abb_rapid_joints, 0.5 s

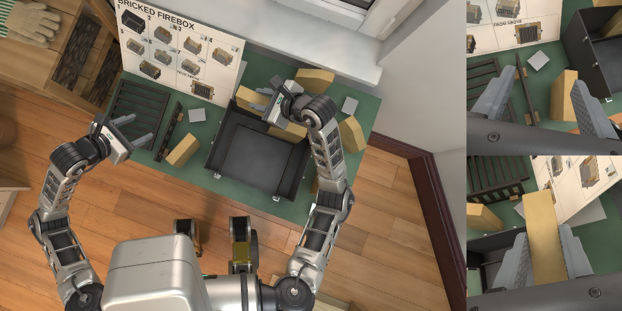R joints 53 32 -17 96 -108 97 -28, 538 -178 333, 37 57 -73, 88 -47 8, 32. L joints 46 39 -23 117 -110 90 0, 478 140 322, 45 -53 -72, -76 -64 0, 60. Torso joints 393. Base. Camera 307 -111 1184, 10 0 -100, -5 -100 -1
T_ROB_R: MoveAbsJ [53.2,31.9,-17.3,95.8,-108.2,96.9,-28.0], vmax, fine, tool0;
T_ROB_R: g_MoveTo 31.8;
T_ROB_L: MoveAbsJ [46.4,38.8,-22.5,117.3,-110.1,89.7,0.3], vmax, fine, tool0;
T_ROB_L: g_MoveTo 59.9;
Set_torso [393.2];
Set_base [0.0,0.0,0.0];

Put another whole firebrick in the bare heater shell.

T_ROB_R: MoveAbsJ [51.6,32.9,-16.5,99.1,-105.0,97.8,-29.9], vmax, fine, tool0;
T_ROB_R: g_MoveTo 0.0;
T_ROB_L: MoveAbsJ [46.3,38.9,-22.5,117.6,-110.1,89.7,0.4], vmax, fine, tool0;
